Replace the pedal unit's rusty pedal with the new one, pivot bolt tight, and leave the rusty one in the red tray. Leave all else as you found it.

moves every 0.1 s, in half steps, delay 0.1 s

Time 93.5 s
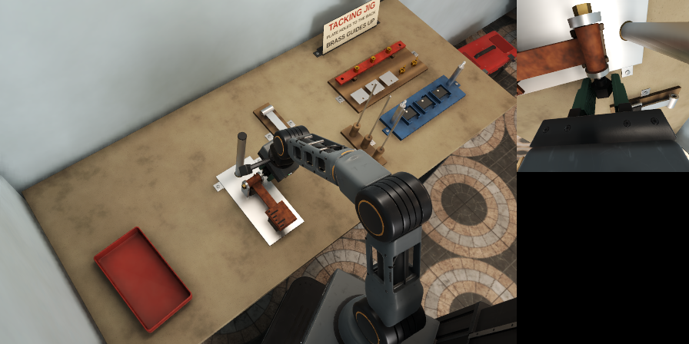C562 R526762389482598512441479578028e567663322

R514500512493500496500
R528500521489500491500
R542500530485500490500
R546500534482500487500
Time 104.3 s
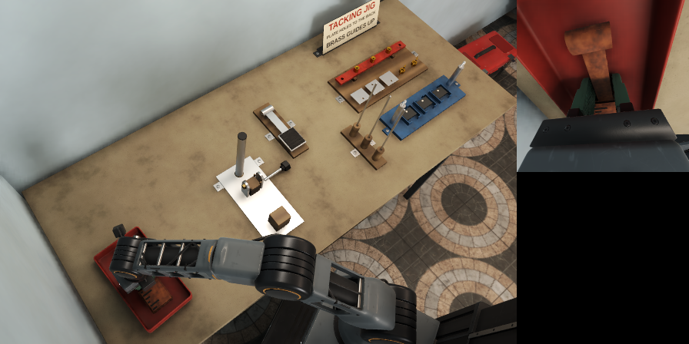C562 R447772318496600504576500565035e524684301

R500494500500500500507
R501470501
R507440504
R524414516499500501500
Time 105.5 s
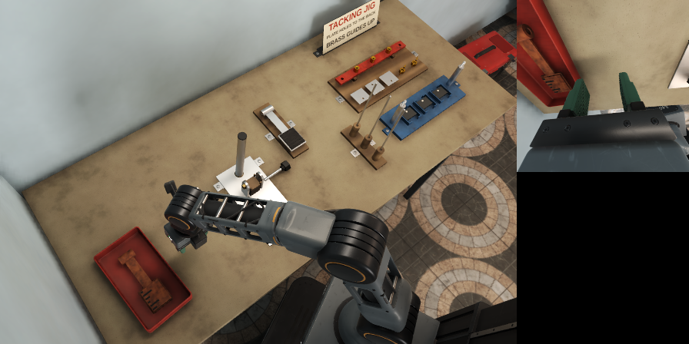C562 R479750338497600502578501563049e551664305

R608490577497504497500
R609492578
R609494578500502497500
R608496580500502497500
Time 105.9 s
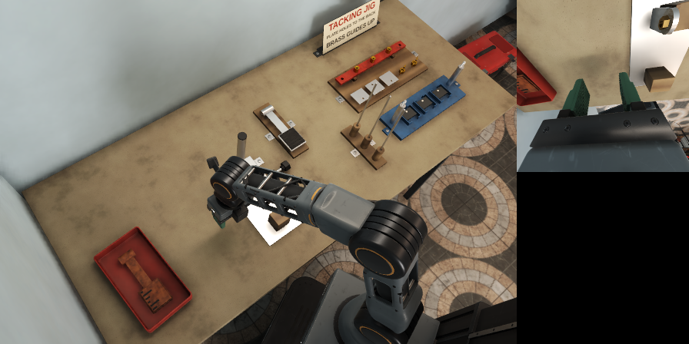C562 R502748353498600500579502561049e563659307

R606496581
R602498588
R596502593
R580504606
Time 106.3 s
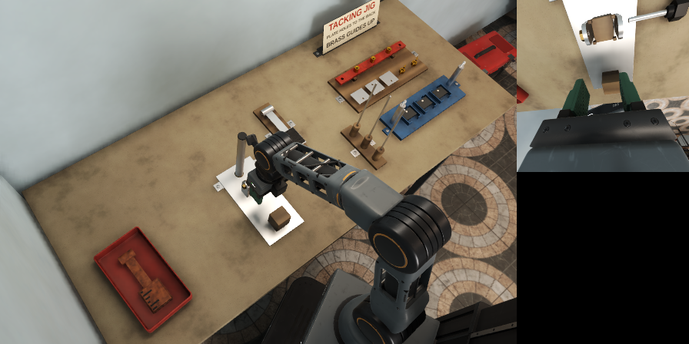C562 R525747369499600499580501560049e570658309

R561506618
R539508629
R519510634
R500512634
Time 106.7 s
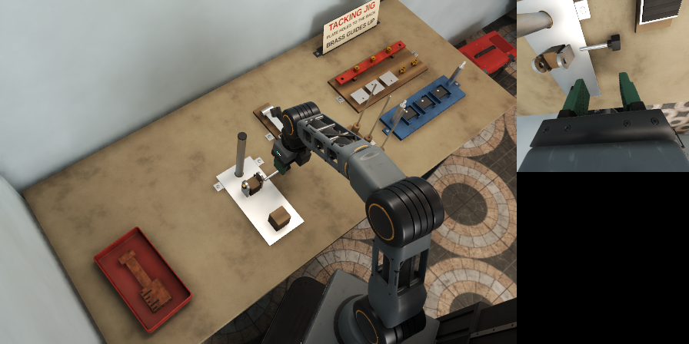C562 R538748391499600499580501560049e570662322

R489516634
R482526632
R481536623
R484550591
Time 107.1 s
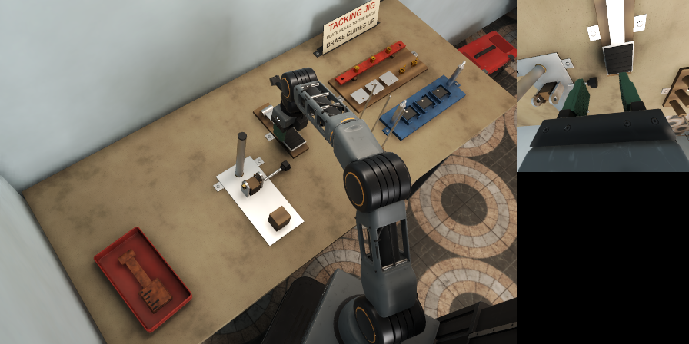C562 R538751419499600499580501560049e566678342

R490554556
R496536525
R498514510
hold
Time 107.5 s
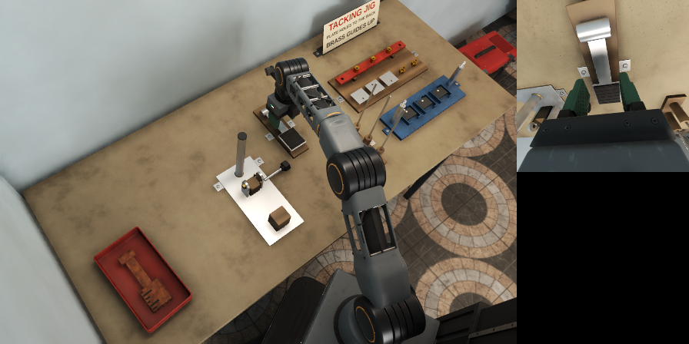C562 R536760432500600499580501560049e563693354

hold
hold
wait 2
R497502500
hold
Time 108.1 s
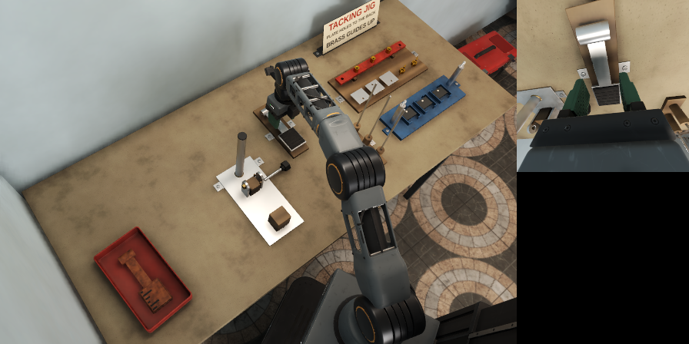C562 R536760432500600500580501560049e563693354

hold
hold
R501518499500500500492
R504538499
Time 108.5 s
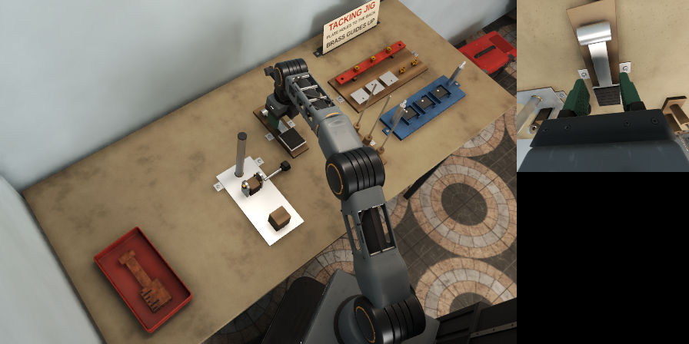C562 R535760432500600500580501560049e563693354

R504542499
R503532500501500499500
R501522499
R500516500
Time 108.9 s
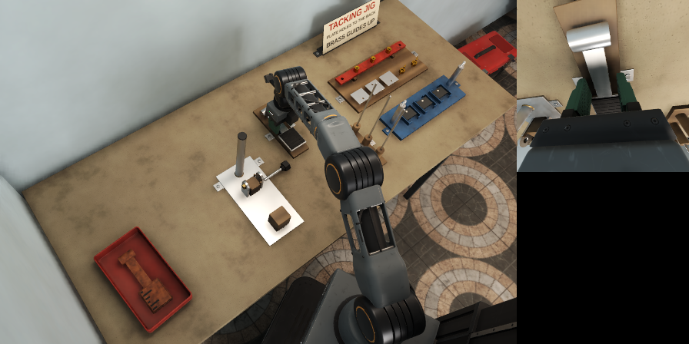C562 R536768432500600500580500560041e562695355

R500508500
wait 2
R500500500500500500460
R500500500500500500460
R500500500500500500460
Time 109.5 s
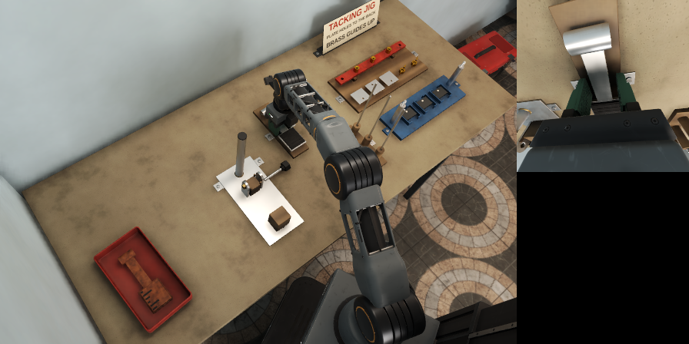C562 R536770432500600500580500560041e562695355

hold
R500500500500500500461
hold
hold
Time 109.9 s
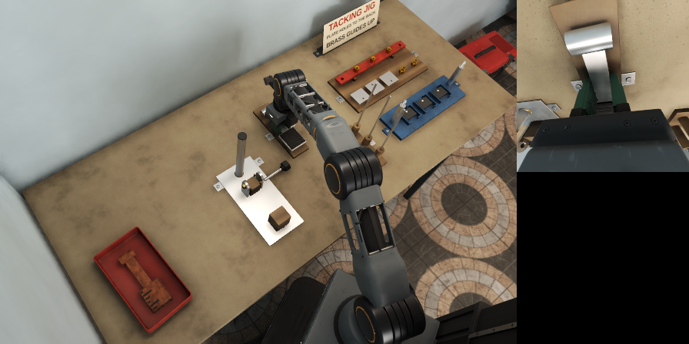C562 R536770432500600500580500560025e562695355

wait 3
R500486500
R500470500
R499444499
R500426492
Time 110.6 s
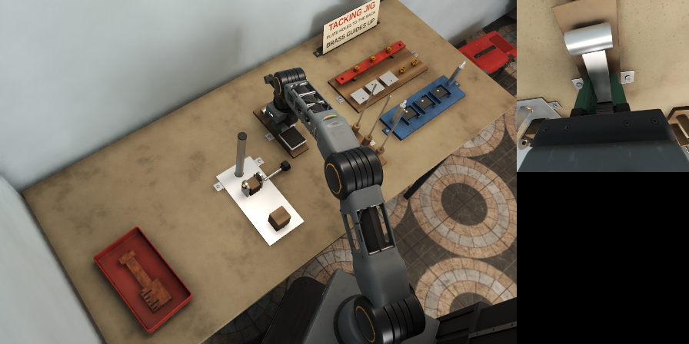C562 R536767432500600500580500560024e562694354

R501422460501500499500
R501432422503500494500
R499458391504500493500
R498482375504500493500
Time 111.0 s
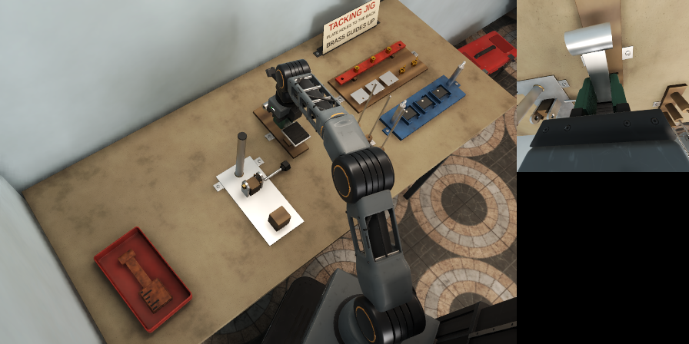C562 R536753424501600502580498560024e564682346

R500496368504500493500
R497496365503500492500
R491500365503500492500
R486502371504500493500
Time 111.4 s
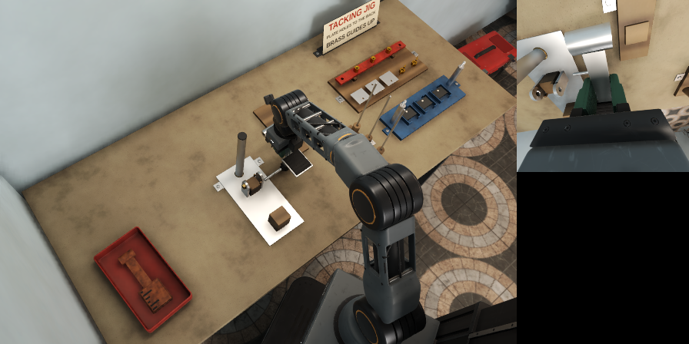C562 R535751398506600506580491560024e566665326

R478504383503500494500
R469504400502500496500
R465506431
R469506458
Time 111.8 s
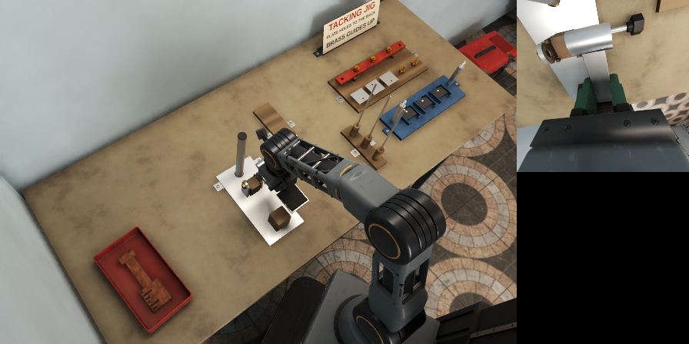C562 R531751374510599509579486560024e569659311

R479504481499500499500
hold
hold
hold
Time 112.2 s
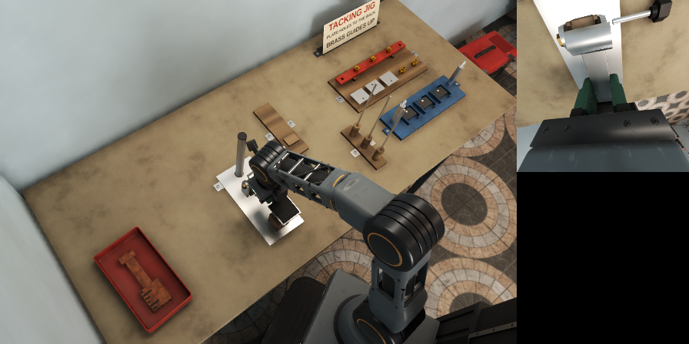C562 R526752368511599508579486560024e568658309

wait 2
R499502499
R497506497
R494510497499500501500
R493508496
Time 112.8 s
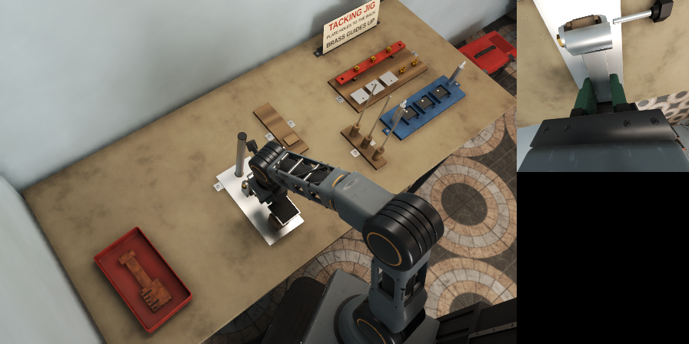C562 R526753368511599508579486560024e567659310

R492506494
R495504494
R497504497499500501500
R499506499497500506500
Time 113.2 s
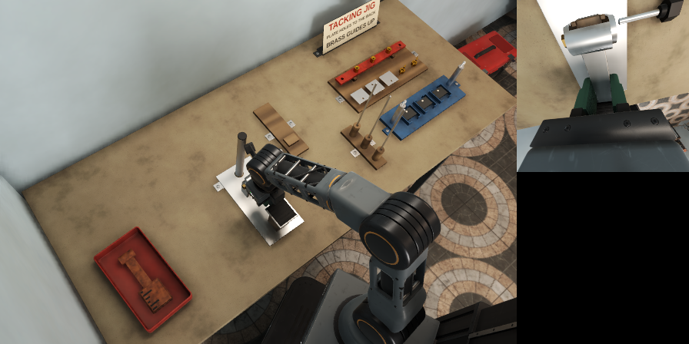C562 R524755367511599508579487559024e566659310

R500508500494498508500
R500510500491498511500
R500510500491500511500
R501510499493500507500
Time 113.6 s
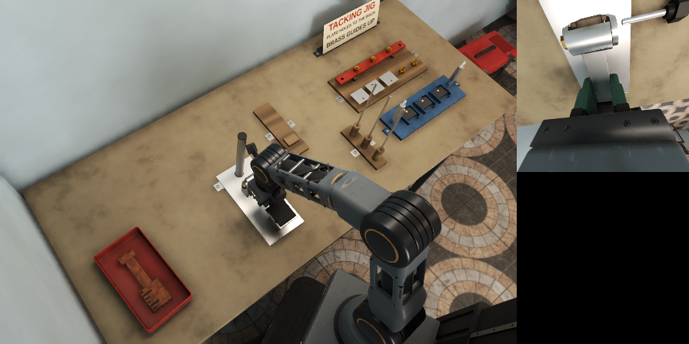C562 R525757367505600504580493560024e567659311

R501510501494500505500
R501510501496500507500
R501510501
R501510499500500500500
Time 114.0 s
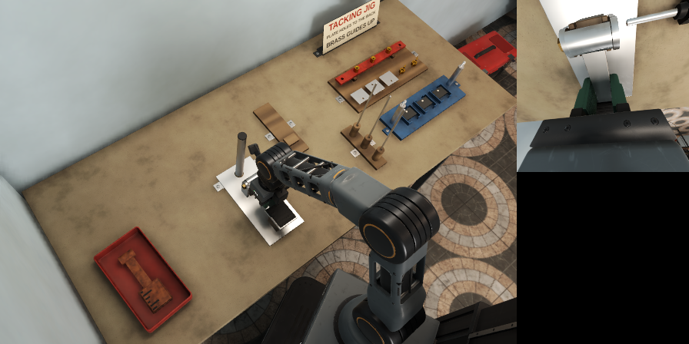C562 R525759367499600500580500560024e567660313

R500508500
hold
hold
R500502500500500500518
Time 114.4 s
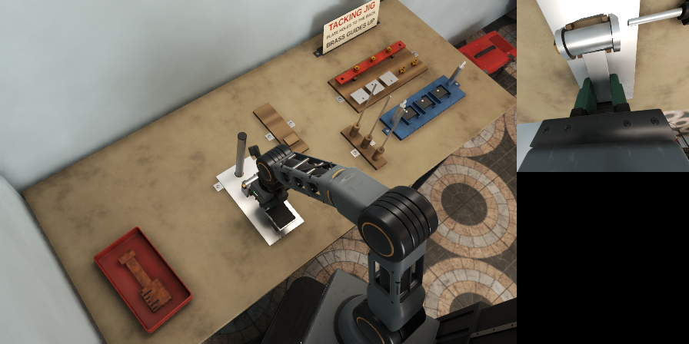C562 R525761367500600500580500560024e566660313

hold
hold
hold
hold
hold
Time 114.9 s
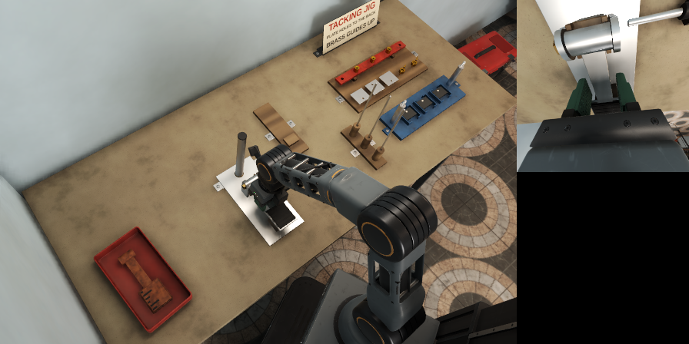C562 R525761367500600500580500560042e566660314

R500492500500500500506
R500466503500498500500
R504446507500490500500
R511454520500472500500
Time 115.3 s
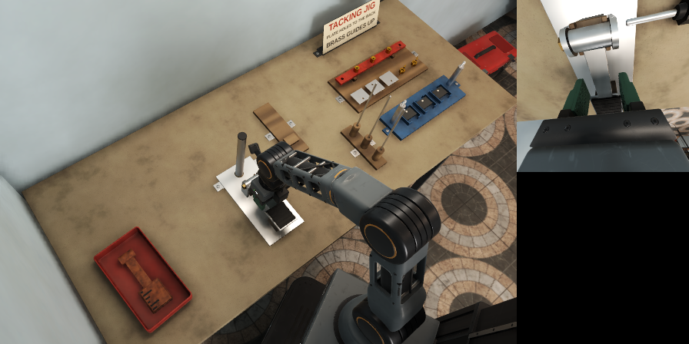C562 R525757368500600500579500561048e567659312

R516476534500452500500
R518494546500440500500
R521502549500434500500
R524506549500430500500
